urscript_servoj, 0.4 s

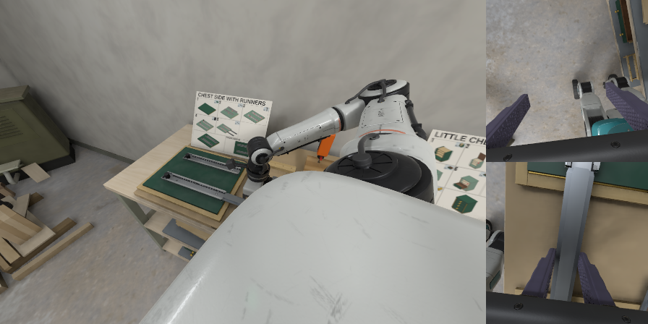R joints 58 96 -86 133 -107 68 31, 260 -388 837, 0 0 -100, 17 -99 0, 37. L joints 120 58 -84 119 -59 109 -112, 330 239 1146, 0 0 -100, 0 -100 0, 128. Torso joints 381. Base. Head -58 41. Camera 115 -71 1358, 40 -64 -66, -85 -53 0
servoj([1.0094, 1.6793, -1.4953, 2.3239, -1.8706, 1.1879, 0.5383]) # right
rq_move(180) # right
servoj([2.0935, 1.0073, -1.4587, 2.0795, -1.0340, 1.8968, -1.9609]) # left
rq_move(0) # left
set_torso([0.381])
set_base([0.000, 0.000, 0.0000])
set_head([-1.0103, 0.7197])

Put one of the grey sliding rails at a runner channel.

servoj([1.0155, 1.6513, -1.4818, 2.3013, -1.8602, 1.2052, 0.5385]) # right
rq_move(200) # right
